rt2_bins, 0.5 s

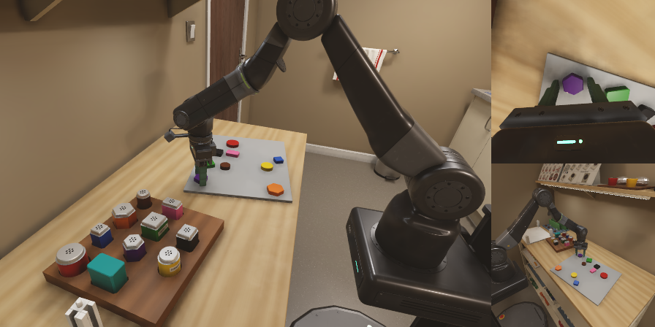R 630 -149 24, 0 0 -100, 52 -86 0, 55. Camera 384 537 497, 13 -86 -50, -98 -20 8

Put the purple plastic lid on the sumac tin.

0 128 128 128 128 128 128 192
